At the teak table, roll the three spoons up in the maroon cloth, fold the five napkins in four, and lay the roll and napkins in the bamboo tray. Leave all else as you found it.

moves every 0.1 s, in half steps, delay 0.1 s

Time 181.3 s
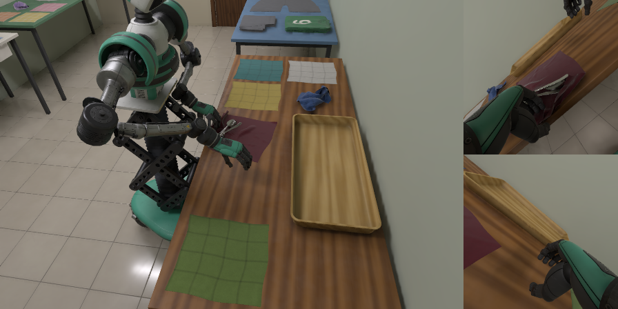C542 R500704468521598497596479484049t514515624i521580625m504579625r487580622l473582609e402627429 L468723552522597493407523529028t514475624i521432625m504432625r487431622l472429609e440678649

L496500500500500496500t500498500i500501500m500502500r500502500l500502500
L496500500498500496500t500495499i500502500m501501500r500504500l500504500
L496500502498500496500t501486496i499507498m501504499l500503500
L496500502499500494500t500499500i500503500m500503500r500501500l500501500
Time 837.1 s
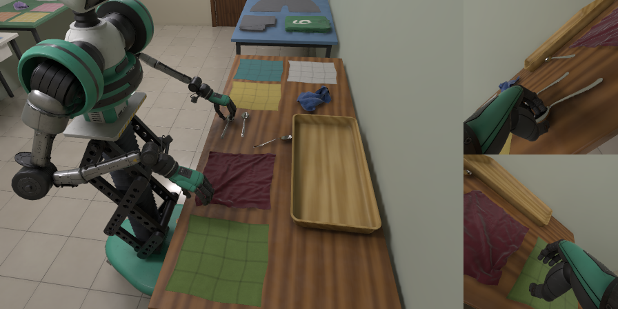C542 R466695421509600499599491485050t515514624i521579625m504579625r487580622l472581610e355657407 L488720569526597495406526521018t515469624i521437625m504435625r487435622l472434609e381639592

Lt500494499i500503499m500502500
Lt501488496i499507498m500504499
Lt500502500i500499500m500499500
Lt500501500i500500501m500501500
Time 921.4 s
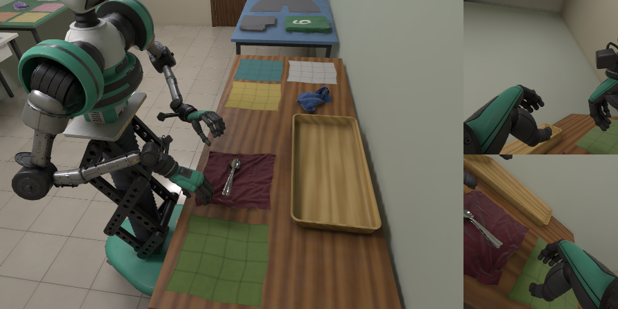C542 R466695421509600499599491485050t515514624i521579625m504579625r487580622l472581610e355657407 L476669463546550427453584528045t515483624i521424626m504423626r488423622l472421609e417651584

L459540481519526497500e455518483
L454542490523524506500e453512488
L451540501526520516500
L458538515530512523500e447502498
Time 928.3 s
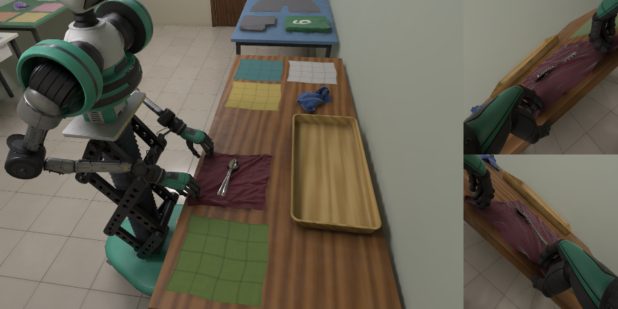C542 R452724449528596501596472503023t516529623i520566623m504569623r487570622l472572609e342652424 L461724503527596491409528531037t515477624i521426626m504424625r488426622l473424609e367652567

R499504503499500494500t500507499i501498500r500497500l500497500e495498512 L496504500497500495500t502477494i499513497m500507498l500503500
R499504503499500494500t500506499r500497500l500497500e493496517 L495502503497500495500t499504501i500505500m500504500r500502500
R498504501502500495500e493494522 L496502502499500494500i500497501m500504501
R498502501500500496500m500499500e494494523 L498504501500500496500t499503501i500498501m500499501r500503500l500503500
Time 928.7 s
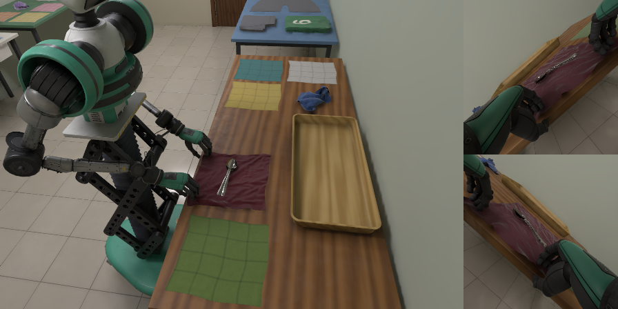C542 R452724449532595501595468503022t515529623i521565624m504568624r487565622l472567609e340651426 L460724503530595490410532531023t516468623i521431624m504429624r488430622l472428609e363651564

Rt501504499l500499500 Lt501489498i500504499m500501500
Rt500495501i500503501m500500501r500505500l500505500 Lt502480495i500510498m501503499
Rt500494501i500504501m500501501 L500502500500500500500t500502500i501500500m500500501r500499500l500499500
Rt500493501i500504501m500501501 Lt499509502i500500501m500502501r500498500l500498500
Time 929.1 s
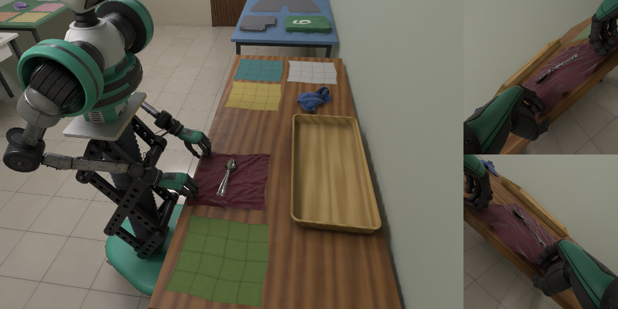C542 R451724449534594501594466503021t515530623i521565624m504568624r487565622l472566609e339650429 L460724503532594489411534531022t516467623i521431625m504429625r488433622l472431609e361650561

Rt500497501 Lt499512502
Rt500500501i500500501m500501501 Lt500507501m500502501
Rt500501500i500499500 Lt500501500
Rt500503500i500498500m500500501r500498499l500498500 Lt500497500i500502500m500502501r500501500l500501500
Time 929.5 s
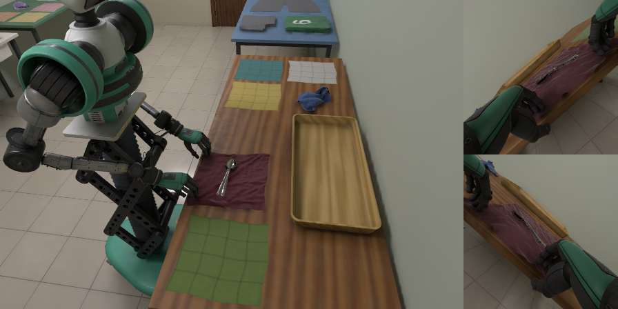C542 R452724449534594501594466503029t515524625i521569626m504568625r487569622l472571609e339650429 L460724503533594489411535531031t515477625i521431626m504432625r488431622l472429609e361650561

R500502500501500497500i500498500m500499501 L498504501499500498500t500494499i500503499m500501500r500506500l500506500e498500501
R498502501502500495500t500502500i500498500r500497500 L496504502498500496500t500497500r500501500l500501500e492496493
R494502501501500493500t500503499m500499500r500495500l500495500 L494504501497500495500t500496499i500503499m500502499r500505500l500505500e484494482
R494502501501500493500t501509498i500495499m500498499r500494500l500494500 L492502502497500495500t501491498i500505499m500504499r500504500l500504500e478492471
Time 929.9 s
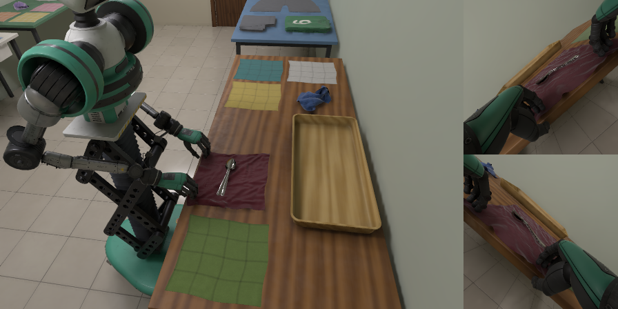C542 R451724449537593501593463502025t515527625i521567626m504568626r487566622l472569609e338650431 L460724503535593488412537530025t515472624i521434625m504432625r488434622l472432609e360650560

R494502501501500493500t500503500i500497500m500495500r500498500l500498500 L492502502499500494500t500498500i500502501m500504500r500502500l500502500e473492458
R494500501501500493500t500506499i500496499m500497499r500497500l500497500 L492502502499500494500t500495499i500501500m500501500r500501500l500501500e470490446
R494500501499500494500t500504499i500497499 L493502499497500495500t499504501i500499500
R495500503499500494500t500506498i500496499m500497499r500496500l500496500 L491502500496500493500t500499501i500504500m500505500r500502500l500502500
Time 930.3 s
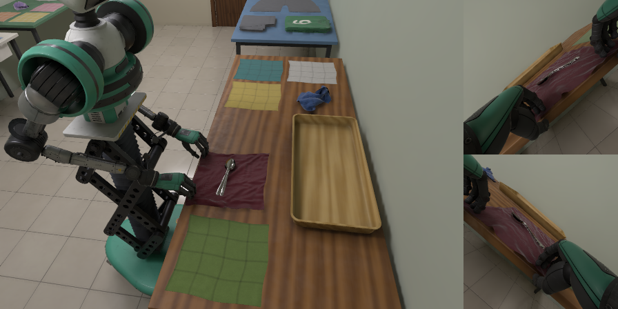C542 R450724450542591501591458503015t515533624i521562625m504565625r487562622l472564609e337648438 L459724503539591487414541530018t515467623i521436625m504434625r488437622l472435609e355648552

R496500502500502496500t500497501i500501500m500500501r500499500l501499500 L491500500t500499501m500505500r500502500
Rt500499502i500498501m500497501r500498500l501498500 L493500499500500496500t500496500m500505500r500504500l500504500
R500500500501500497500i500498501m500496501 L494500501500500496500i500505500m500506500
R500500500t500502501m500495500l500499500 Lt500496499i500503499m500502499r500504500l500504500
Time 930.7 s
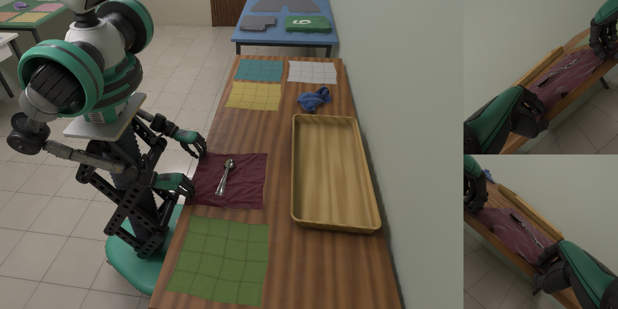C542 R450724450544590501590456502014t515533624i521561625m504563626r487559622l473561609e337646444 L457723503543589486416545529014t515466624i521439626m504437626r488440622l472438609e350645539

R500502500500500500500t500506498i500497499m500497499r500497500l500497500 Lt501488496i500507497m500504498r500504500l501504500e499498503
Rt501512496i499494498m500495498r500496500l500496500 L499502503500500500500t500501500i500502499m500502499r500501500l501500500e503504528
R498502501t500501500i500499500m500496499r500501500l500501500 Lt500495498i500505499m500503499r500503500l500503500e504504534
Rt499498501i500502501m500499500r500502500l500501500 L500500500t501490496i499509498m501505499e505504527
